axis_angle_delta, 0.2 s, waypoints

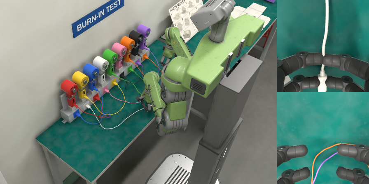R 431 -341 109, 0 0 -100, 1 100 0, 38, tips 18 -27 131, 18 27 130, -18 27 130, -18 -27 131. L 357 -12 16, 2 4 -100, 92 -40 0, 0, tips 18 5 128, 18 -5 129, -18 -11 128, -18 11 129. Base. Camera -345 1065 1531, 40 -55 -73, -79 -61 3

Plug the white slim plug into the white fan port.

right position: -0.1 0.1 0.1; gripper: 3.9; thumb: 0.0 0.0 0.0; index: 0.0 0.0 -0.1; middle: 0.0 -0.1 0.0; ring: 0.0 0.1 -0.1
left position: 3.0 1.0 6.0; rotation: -0.13 0.01 0.99 27.4; thumb: 0.1 -1.9 -1.6; index: 0.0 3.0 -2.8; middle: 0.0 2.9 -2.4; ring: 0.0 -3.0 -2.4
base: 0.1 0.0 0.0
